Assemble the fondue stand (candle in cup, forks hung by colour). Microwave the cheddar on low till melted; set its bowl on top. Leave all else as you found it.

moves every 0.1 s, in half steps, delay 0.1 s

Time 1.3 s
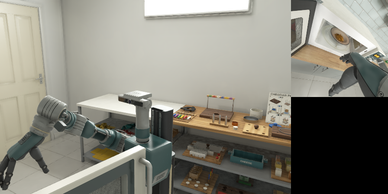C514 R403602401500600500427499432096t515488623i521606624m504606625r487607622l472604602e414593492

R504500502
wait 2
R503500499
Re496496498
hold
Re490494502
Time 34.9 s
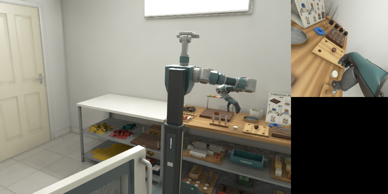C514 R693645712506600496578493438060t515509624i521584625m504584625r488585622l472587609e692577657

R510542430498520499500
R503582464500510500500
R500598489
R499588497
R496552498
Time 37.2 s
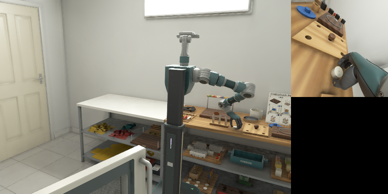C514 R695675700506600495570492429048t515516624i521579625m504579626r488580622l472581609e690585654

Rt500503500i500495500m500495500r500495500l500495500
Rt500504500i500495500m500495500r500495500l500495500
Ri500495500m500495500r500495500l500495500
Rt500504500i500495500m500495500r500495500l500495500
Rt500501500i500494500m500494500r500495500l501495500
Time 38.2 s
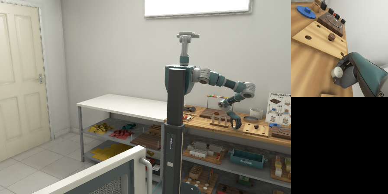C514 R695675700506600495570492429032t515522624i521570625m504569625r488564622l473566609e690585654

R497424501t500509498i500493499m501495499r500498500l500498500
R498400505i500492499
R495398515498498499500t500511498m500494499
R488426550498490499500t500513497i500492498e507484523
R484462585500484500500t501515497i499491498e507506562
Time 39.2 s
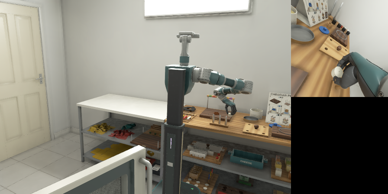C514 R691653727507600495581492442031t515523624i521569626m504569626r488562622l473564609e692582671

R479506609501482498500t500511498m500495499
R477506608502482501500t501512498i499493499
R477506608502480501500t501513497i499492499
R477506608501480498500t501515497
R477506608501480498500i500491498m500494498
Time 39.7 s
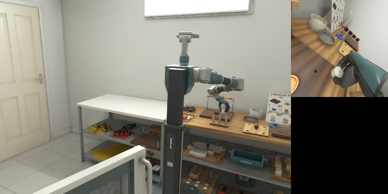C514 R686655756508600496590492457032t515523624i521569625m504569626r488562622l473564609e686582696

R479506609502480501500
R480508603502482501500
R483522580501486498500
R487534553501490498500
R493526525
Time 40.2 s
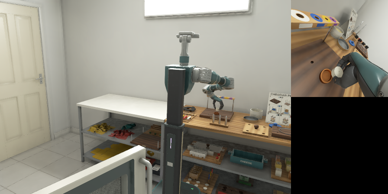C514 R682658783508600497596491472031t515523624i521569626m503569625r488562622l473564609e674584716

hold
Rt500512497i499493498m501495498
Rt500510498i499494499m501496499
hold
hold
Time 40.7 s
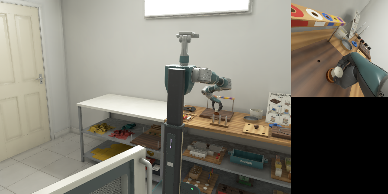C514 R682662786509600498596491474032t515522624i521569625m504569625r488562622l473564609e671586719

hold
R496500498
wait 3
R498500499
R498504499
R496508498
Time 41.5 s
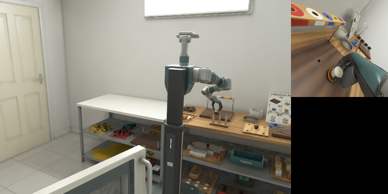C514 R681662787509600498596491474032t515522624i521569626m504569626r488562622l473564609e671586719

R496510498
R498514499
R498518499
R498512499
hold
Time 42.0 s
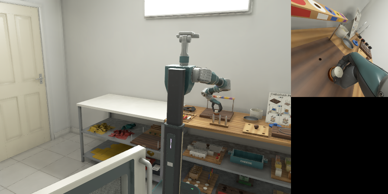C514 R681666787509600498596491474032t515522624i521569626m504569626r488562622l473564609e670588719

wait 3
R498502499t500508499i500495499m500497499
R498506499t500503500i500498500m500499500
R496504498500498500500t500499500i500501500m500501500r500501500l500501500
Rt500499500i500502500m500502500r500502500l500502500
Rt500498500i500502500m500502500r500503500l500503500
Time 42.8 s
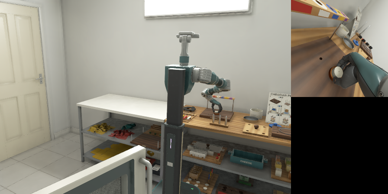C514 R681667787509600498596491474034t515521625i521570626m504570626r488563622l473565609e670589719

R498496499t500498500i500503500m500503500r500503500l500503500
Rt500495500i500506500m500506500r500507500l500507500
R496492498500502500500r500511500l500513500
R491472485500510500500t500497500r500511500
R485454469500520500500
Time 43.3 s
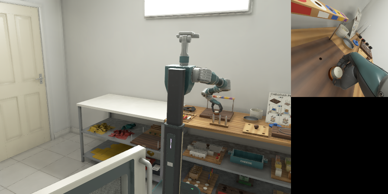C514 R681666786508600498596491473045t515516625i521577626m504577626r488573622l473576609e670588719

R476456447500534500500
R466468430500546500500e517492481
R462476419500552500500t500501500e520478485
R463476417500552500500e521468488
R461478416500554500500e521462488
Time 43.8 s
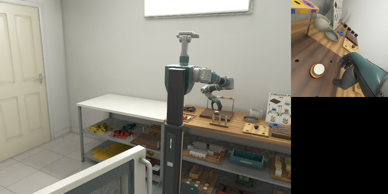C514 R674657770507600496580492441046t515516625i521577626m504577626r488578622l473580609e675584715

R461478416499554502500e522456486
R463478417499554502500e523450484
R463476417499554502500e525446478
R461478416499554502500e525444474
R461478416499556502500e523458469
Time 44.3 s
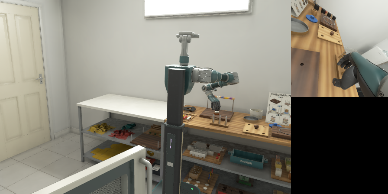C514 R665651749504600494545493411046t515517625i521577626m504577626r488578622l473580609e681572710

R463476417499556502500e529472450
R464482420499552502500
R472504437499540502500
R479522460499526502500
R489522482500514500500
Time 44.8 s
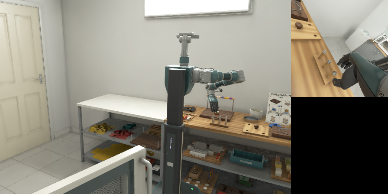C514 R656649730501600494504494400046t515517625i521577626m504577626r488578622l473580609e688566698

R494510495
hold
hold
R497520501t500503500i500495500m500496500r500497500l500498500
R497540501t500505500i500493500m500494500r500495500l500496500
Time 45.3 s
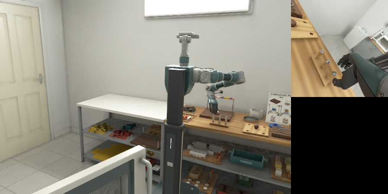C514 R656651729501600494500494400046t515517625i521577626m504577626r488578622l473580609e688568697

R497548501t500505500m500494500r500495500l500495500
R496542498t500505500i500494500m500494500r500495500l500495500
R496524498500500500500t500505500r500495500l500495500
R496508498t500501499i500497499m500498499l500496500
Rt500506499i500496499m500497499l500497500
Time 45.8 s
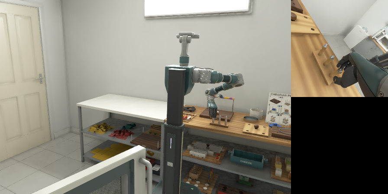C514 R655661729500600493500493400029t515524625i521568626m504568626r488570622l473572609e687574699

Rt500502500i500500499m500500499
Rt500501500i500498500m500498500r500497500l500498500
Rt500503500i500496500m500496500r500495500l500495500
Rt500504500i500497500r500495500l500495500
Ri500496500m500496500r500495500l500495500
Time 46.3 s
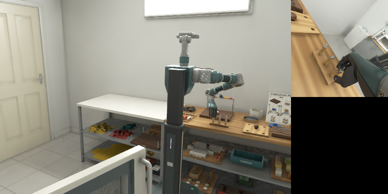C514 R655661729500600493500493400022t515527624i521564625m504565625r488565622l472568609e687574699

Rt500503500i500496500m500496500r500495500l500495500
Rt500503500m500496500r500495500l500495500
Rt500504500i500496500m500495500r500495500l500495500
Rt500499500i500501500m500495500r500495500l500495500
Ri500501500m500495500r500495500l500495500
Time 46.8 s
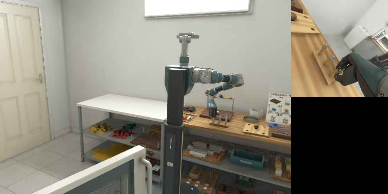C514 R655661729500600494500494400013t515531624i521560626m504559625r488558622l472560609e687574699

Rt500502500i500498500m500501500
Rt500508498i500496499m500501499
Rt500510498i500495499
R498498499t500507498i499497499m500499499
R498486499i499496499m500497500
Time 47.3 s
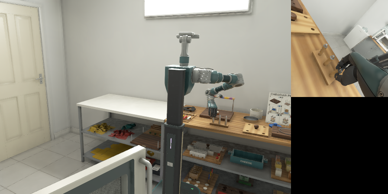C514 R656661729500600494500494400011t515533624i522560626m504559625r488553622l472556609e687574699

R497474501t501507498i499495498m500497499
R499466506500496500500
R505466518500490500500t502508498i500494498m501497499r500499500l500499500
R519468546500478500500t502509498i500494498
R532468576500464500500t502511497i500493498m501496499
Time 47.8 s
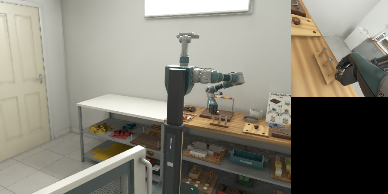C514 R657654731500600494505494400011t515533624i521559625m504558625r488553622l472555609e687571699

R539468592500454500500t501511497
R540468595501452498500m500496498e469472558
R541468593501452498500
R543466594501452498500
R543468594501452498500
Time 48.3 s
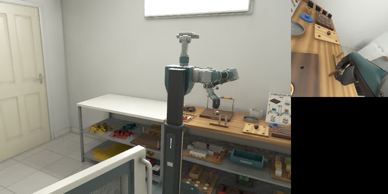C514 R668646755503600494544493411010t515533624i522559625m504558625r488553622l472555609e681565712

R543468594501452498500
R541468593501450498500
R543468594501450498500
R543468594501452498500
R543468594503452499500
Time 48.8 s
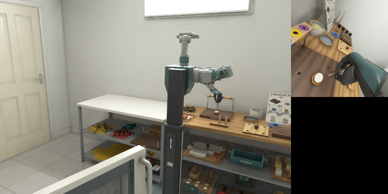C514 R680638780506600495578493438010t515533624i522559625m504558625r488553622l472555609e673560723

R542468596503452499500
R540478591503452499500
R531516571501462498500
R521558547501476498500
R508582521503488499500
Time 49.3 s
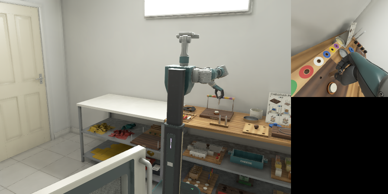C514 R691636802507600497595493471010t515533624i522559625m504558625r488553622l472555609e665560731

R500582504
R497552497
R497518497
R498498499500500500500
hold
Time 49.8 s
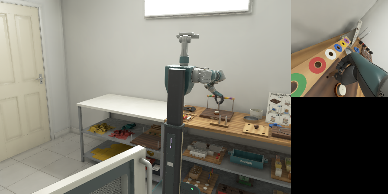C514 R692650804507600499596493474010t515533624i522559625m504558625r488553622l472555609e660570734

hold
R495508498
R493518497
R493522497
R496520498
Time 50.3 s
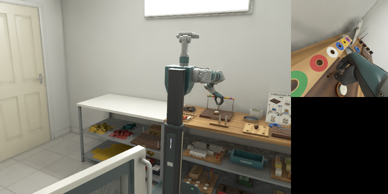C514 R691653804507600498596493475010t515533624i522559625m504558625r488553622l472555609e660572734

R498516499
R497516497
R497510497
hold
hold
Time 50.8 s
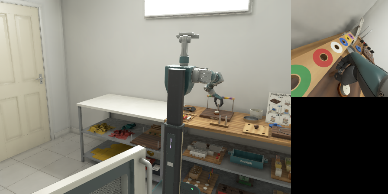C514 R691657804507600498596493474010t515533624i522559625m504558625r488553622l472555609e658576735

hold
hold
hold
R496494498
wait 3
R499506497t501506499i499496499m500498499
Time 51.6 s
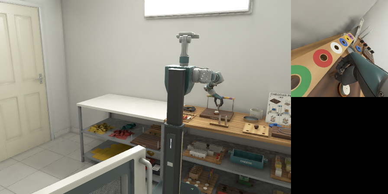C514 R691657804507600498596493475010t515533624i522559625m504558625r488553622l472555609e658575735

R499512497t500499500i500499500m500499500
Ri500501500m500501500r500501500l500501500
R496498498t500499500i500502500m500502500r500502500l500502500
Rt500499500i500503500m500503500r500503500l500503500
R496496498t500497500i500503500m500503500r500504500l500504500
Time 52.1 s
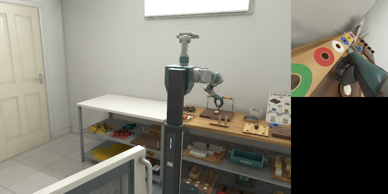C514 R691658804507600498596493475014t515531625i521561626m504559625r488554622l472556609e657577735

R496496498t500492500i500508500m500509500r500508499l500509500
R495490496i500508500m500510500r500513500l501511500
R495462491500504500500l500511500
R494436480500510500500r500510500l500509500
R485442447500524500500r500505500
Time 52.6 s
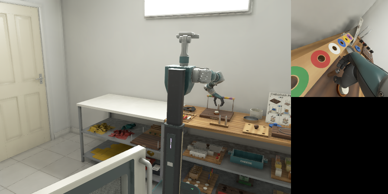C514 R691653803507600498596493473032t515524625i522570626m504570625r488567622l472569609e659574734

R473472413500538500500
R468490396500546500500
R469494394500548500500e541482462
R466496395500548500500
R466496395497548501500
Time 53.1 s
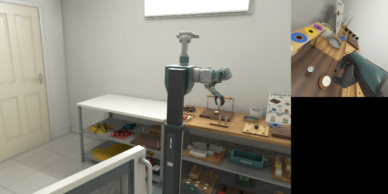C514 R685647780506600497581493441033t515523625i522570626m504571625r488571622l472573609e671565725

R467498393497550501500
R470496392499550502500
R469498394499550502500
R467498393497550501500
R467498393498550499500
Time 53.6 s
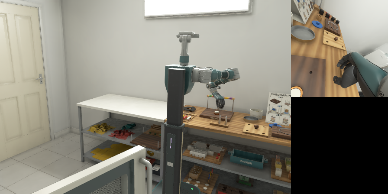C514 R677646753504600495548494413033t515523625i522571626m504571625r488571622l472573609e682564710

R467496393500548500500
R467496393499548502500
R469500398499548502500e528498425
R475518420497538501500e518508440
R482534448497524501500e509516465
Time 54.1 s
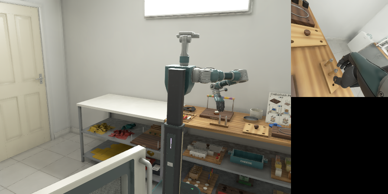C514 R669646726501600494508494400033t515523625i522571626m504571625r488571622l472573609e691564691

R490528474499512502500
R495512491
R498500499500502500500
hold
R497502501t500503500i499497500m500497500r500497500l500497500
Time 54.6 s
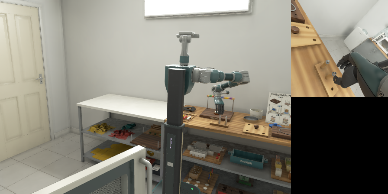C514 R667651721500600493500493400033t515523625i522571626m504571625r488571622l472573609e692566686

R497520501t500506499i499496499m500499499
R497540501t500502500i500498500m500498500r500498500l500498500
R496548500
R496542500
R498524499
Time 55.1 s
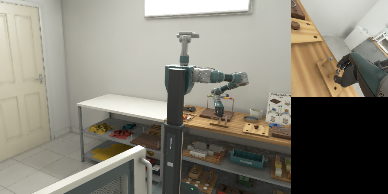C514 R667659722500600493500493400027t515526624i521568626m504568625r488569622l472571609e691570688

hold
hold
hold
Rt500503500i500496500m500497500r500497500l500497500
Rt500505500i500494500m500495500r500495500l500495500
Rt500505500i500494500m500495500r500495500l500495500
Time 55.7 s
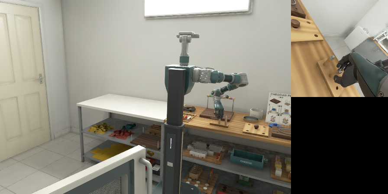C514 R667661722500600493500493400025t515527624i521566626m504567625r488567622l472569609e691572689

Rt500505500i500493500m500495500r500495500l500494500
Rt500504500i500494500m500495500r500495500l501494500
Rt500505500i500493500m500495500r500495500l501494500
Rt500500499i500498499m500495500r500495500l500494500
Rm500494500r500495500l500494500
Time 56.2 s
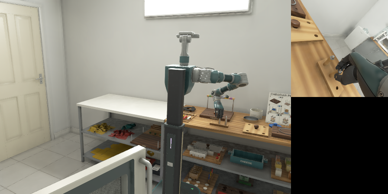C514 R667661722500600493500493400012t515532625i522559627m504559626r488559622l473560609e691571689

Rt500506498i499495498m500499499r500493500l500494500
Rt501512498i499493499
Rt501513498
R496486498t501511498i500493498m500498499
R496474498t501509497i500492497
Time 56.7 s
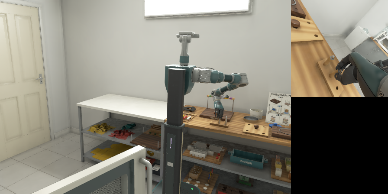C514 R667660722500600493500493400010t515533625i521558627m504559626r488552622l472553609e691571689

R498468499m500496498
R497466503500498500500
R495464522500492500500t502511497
R492464547500484500500t502512497i499492498m501497499
R488474576500474500500t502513497
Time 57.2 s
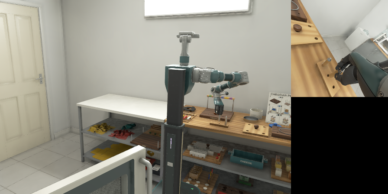C514 R667652724500600494504494400010t514533624i522557626m503558625r488551622l473553609e691568688

R486484595500466500500i498491497
R486488603501464498500m500496498
R486490603501464498500t502512496
R485490601500464500500e446482590
R486490599500464500500e440470589
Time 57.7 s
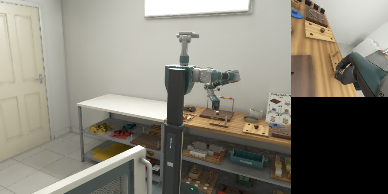C514 R664649750502600494533493406010t514533625i521557626m504559625r488551622l473553609e683567709

R487488602501462498500
R487490602503462499500
R487488602503464499500
R487492597502466501500
R488510576500472500500
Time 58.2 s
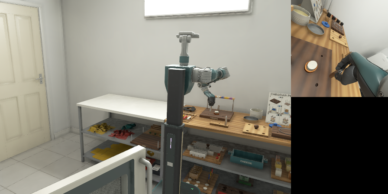C514 R662646777504600495562493422010t514533624i521557626m504559625r488551622l473553609e667564728

R491524549501482498500
R495522520501490498500e482530510
Re497520501
R499500497
hold
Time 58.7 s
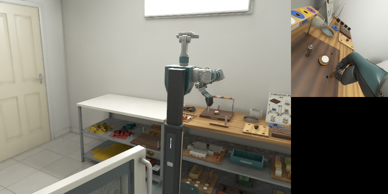C514 R661650786505600495571493430010t514533624i521557626m504559625r488551622l473553609e659569735

R496500500
R499508502
R503518503
R502522501
R498520499
